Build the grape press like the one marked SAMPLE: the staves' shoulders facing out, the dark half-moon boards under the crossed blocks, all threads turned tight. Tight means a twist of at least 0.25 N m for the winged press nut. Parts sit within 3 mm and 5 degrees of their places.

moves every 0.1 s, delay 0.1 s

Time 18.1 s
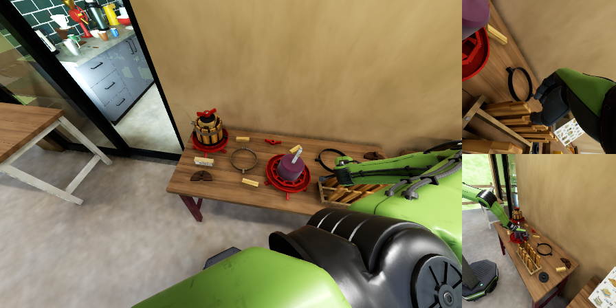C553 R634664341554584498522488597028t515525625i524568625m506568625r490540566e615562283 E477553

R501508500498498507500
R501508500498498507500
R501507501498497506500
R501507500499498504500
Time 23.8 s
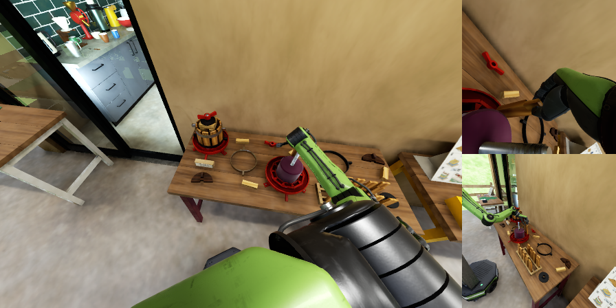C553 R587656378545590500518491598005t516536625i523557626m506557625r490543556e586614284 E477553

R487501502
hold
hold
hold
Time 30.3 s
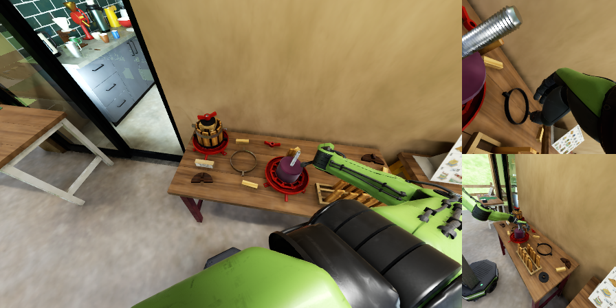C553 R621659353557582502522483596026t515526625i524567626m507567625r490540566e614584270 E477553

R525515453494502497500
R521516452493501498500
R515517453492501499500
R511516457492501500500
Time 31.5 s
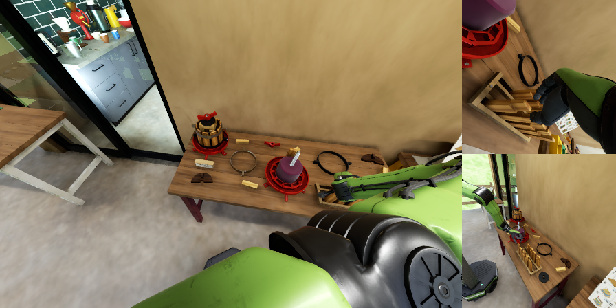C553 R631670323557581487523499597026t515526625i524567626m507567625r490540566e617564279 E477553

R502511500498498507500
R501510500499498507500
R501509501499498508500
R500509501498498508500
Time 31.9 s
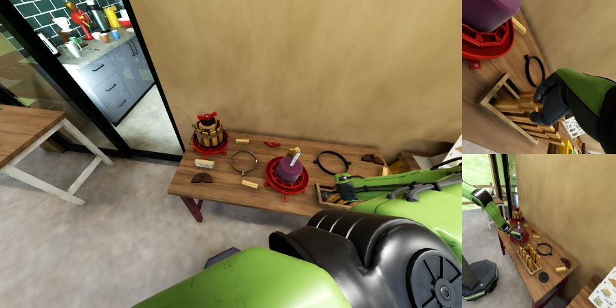C553 R631674323549586486521504598026t515526625i524567626m507567625r490540566e617565276 E477553

R501509500498498507500
R501508500499498507500
R501507500500499505500
R500505500
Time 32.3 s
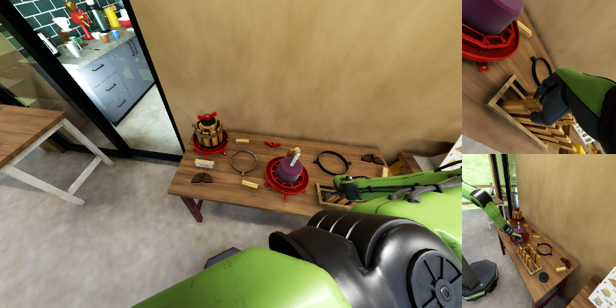C553 R632678323541590486518507598026t515526625i524567626m507567625r490540566e618566274 E477553

R499504500501499501500
hold
R500500500500500500500
R500499500t500505500i500494500m500496500
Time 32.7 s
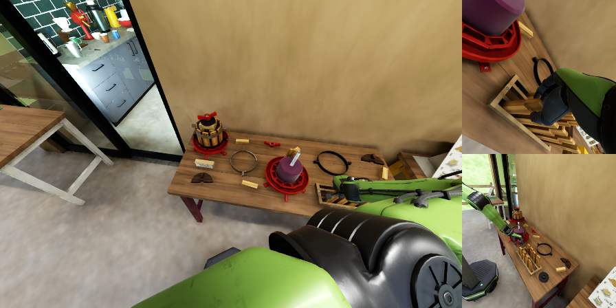C553 R632679323540591487517507598026t515526625i524567626m507567625r490540566e618569271 E477553

Rt500506500m500495500
Rt500506500i500493500m500495500
Rt500505500i500493500m500495500
Rt500505500i500493500m500495500
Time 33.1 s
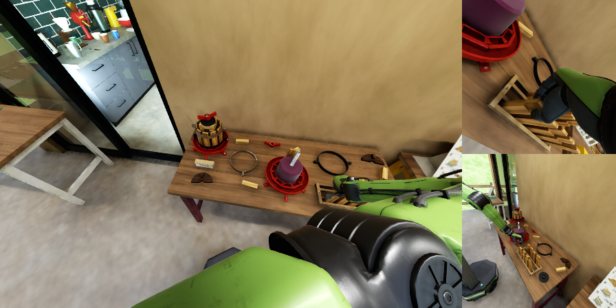C553 R632679323540590487517507598013t515532625i524560626m507562625r490540566e618568271 E477553

Rt500505500i500493500m500495500
Ri500496499m500495500
Rt500500499i500498499m500495500
Rm500495500
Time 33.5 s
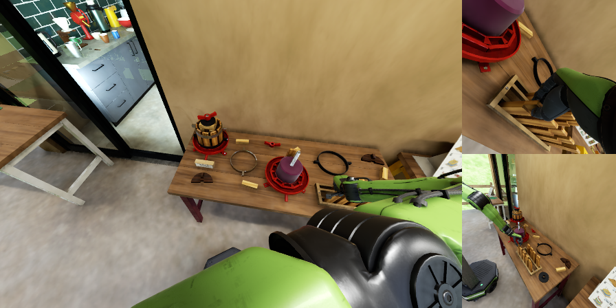C553 R632679323540590487517507598007t515534625i524556626m507556626r490540566e618568271 E477553

Rt500507498i499495499m500499499
Rt501513497i499494498m499499498r500500499
Rt501517496i498492498m499497498r500500497
Ri498492497m499495497
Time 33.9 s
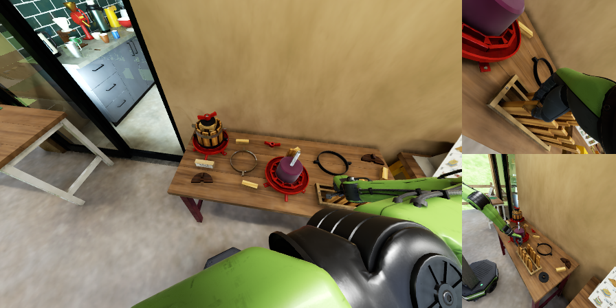C553 R632679323540590487517507598006t515535625i525556626m506556625r490540565e618569271 E477553

Rt501514496i498491497r500500497
Rr500500497
hold
Rr500500497
Rt501510497i498493498m500496499
Rt500504499i499498499m500499499r500500501
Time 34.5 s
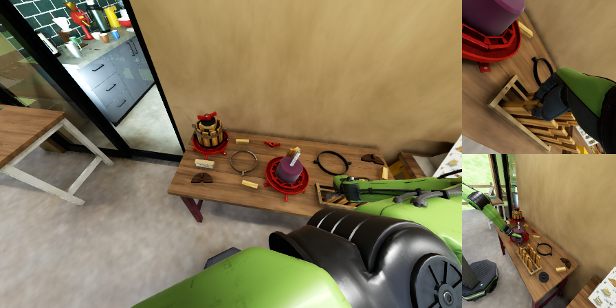C553 R632679323540590487517507598006t515535625i525555626m506556625r490540559e618569271 E477553

Rt500499500i500501500m500501500
Rt500498500i500502500m500502500
Rt500497500i500503500m500503500
Rt500496500i500504500m500504500
Rt500491499i500513499m500511500r500500502
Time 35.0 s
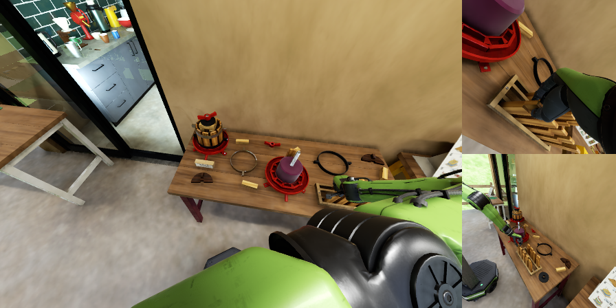C553 R632679323540590487517507598012t515531625i525559626m506559625r490540561e618569271 E477553

Rt500493499i499510499m500509500r500500504
hold
Rt500499500r500500503
hold
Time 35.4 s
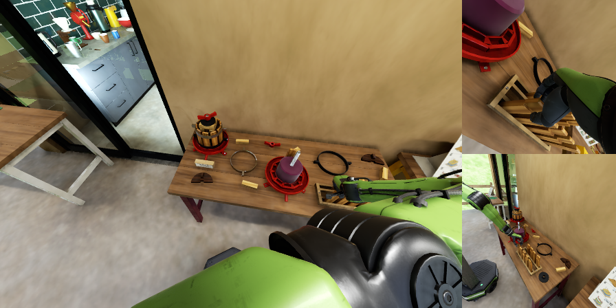C553 R632679323540590487517507598028t515525624i524569625m506568625r490540565e618568271 E477553

hold
hold
R500497500500500499500
R500495500500501498500
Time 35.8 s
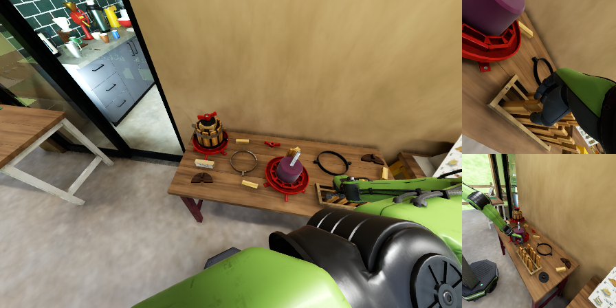C553 R632679323541590486517507598028t515525624i524569625m506568625r490540566e618568272 E477553

R499493500500502496500
R498491500501502494500
R498490500501502493500
R498490499502502492500
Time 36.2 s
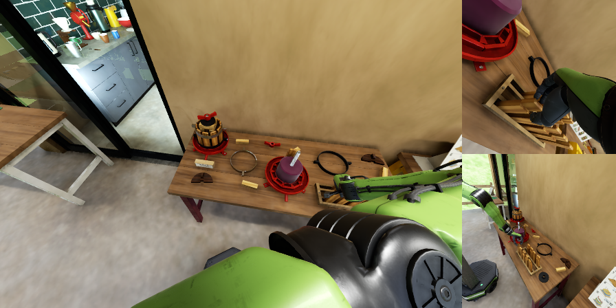C553 R631675323547587486520505598028t515525624i524569625m506568625r490540566e617565276 E477553

R499490499502502492500
R499489499502502493500
R499490499502502494500
R499492500501501494500
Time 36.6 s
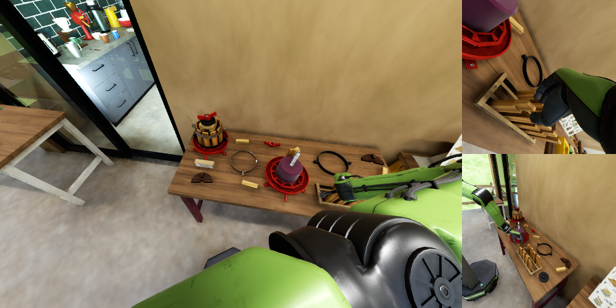C553 R631671323555582487523500597028t515525624i524569625m506568625r490540566e617564279 E477553

R500495500
hold
hold
R499500500500501500500
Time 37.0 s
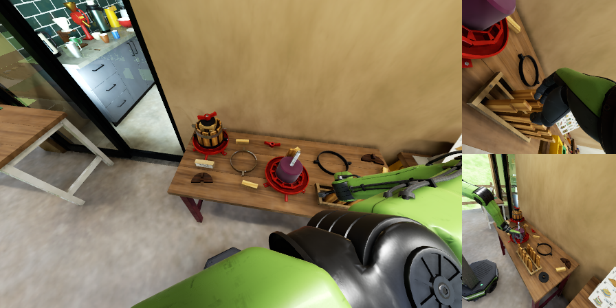C553 R631669323558581487523499597028t515525624i524569625m506568625r490540566e617563279 E477553

hold
R500500499
hold
hold
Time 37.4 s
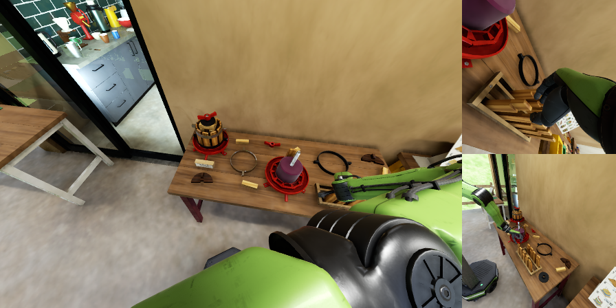C553 R631670323558581487524498597028t515525624i524569625m506568625r490540566e617564277 E477553

R500504501499499502500
R500508501498497505500
R501510500497497507500
R501510500497497507500
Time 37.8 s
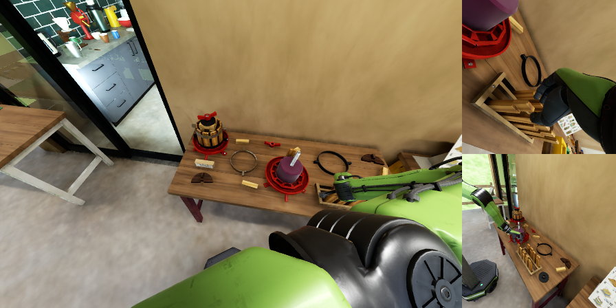C553 R631672323553583487521502598028t515525624i524569625m506568625r490540566e617564277 E477553

R501510501498497507500
R500509500498497507500
R500508500498497507500
R500508500498497507500
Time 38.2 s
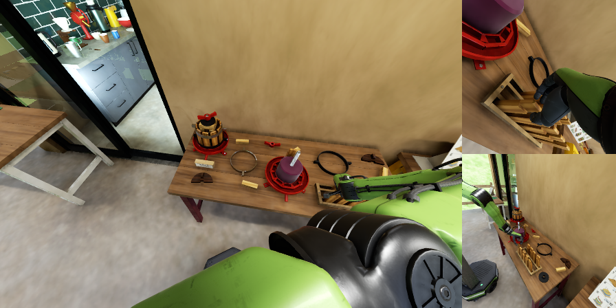C553 R632676323546588486517507598028t515525624i524569625m506568625r490540566e617565276 E477553

R501507500499498505500
R501505500500499503500
R500503500
hold
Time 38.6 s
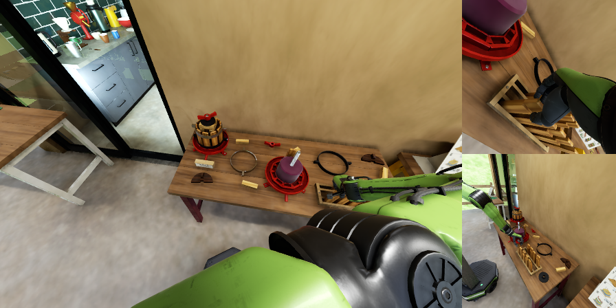C553 R632679323541590486514509599028t515525624i524569625m506568625r490540566e618567272 E477553

hold
Rt500505500i500496500m500496500
Rt500506500i500495500m500495500
Ri500495500m500495500
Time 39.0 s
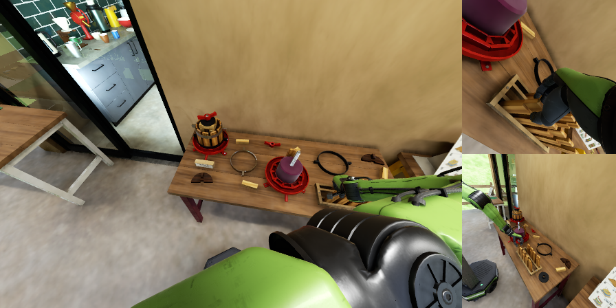C553 R632679323541590486514509599022t515528625i524566625m506565625r490540566e618568272 E477553

Rt500505500i500495500m500495500
Rt500505500i500495500m500495500
R499500500i500495500m500495500
Rt500505500i500495500m500495500
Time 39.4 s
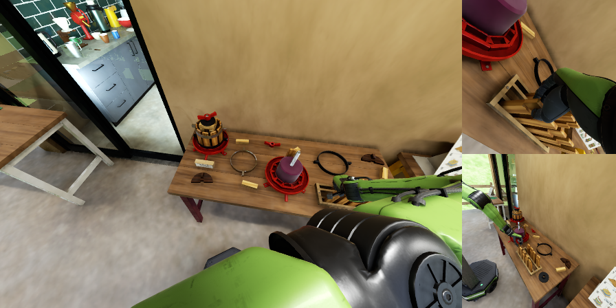C553 R632679323541590486514509599010t515534625i524560626m506559625r490540566e618568272 E477553

Rt500505500i500495500m500495500
Rt500500499i500494500m500497500
Rt500505498i499498499m500499499
R500500500500500500500t501510497i499497498m500497498r500500498
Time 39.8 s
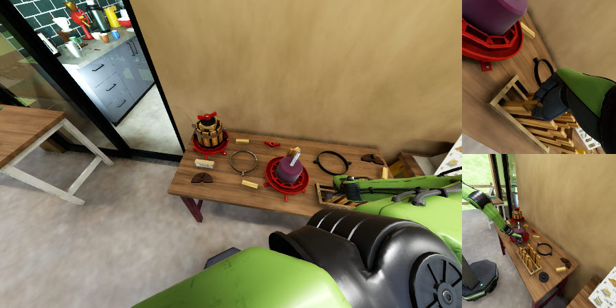C553 R632679323541590486514508599007t515533625i524556626m506556626r490540566e618568272 E477553

Rt502515496i499497498m500496498r500500497
R500500500t501513496i499495498m500496498
Ri499493497m500494497r500500497
Rr500500497
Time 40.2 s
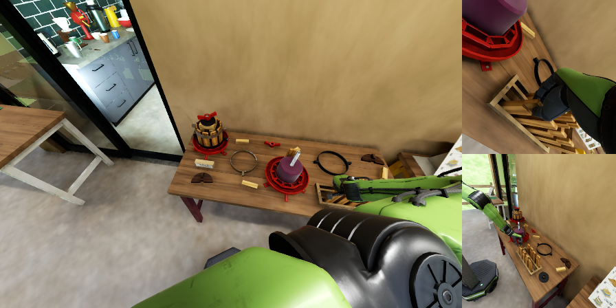C553 R632679323541590486514508599006t515537624i524558625m507557625r490540563e618568272 E477553

Ri499493498
Ri499494498r500500497
R500499500
R500495500e500495499
